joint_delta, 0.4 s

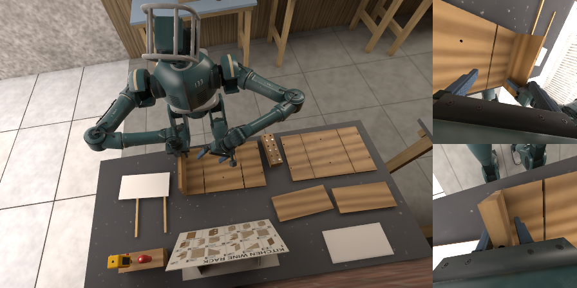R joints 97 34 -108 129 -94 76 -83, 311 -93 68, 0 0 -100, 4 100 0, 40. L joints 90 50 -89 117 -72 57 61, 399 56 168, -1 -62 -79, -1 -79 62, 110. Torso joints 350. Base. Camera 848 102 1105, -49 -1 -87, 14 99 -8

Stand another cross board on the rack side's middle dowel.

R582513575512629553485503 L512500484500506491496500 B500500500
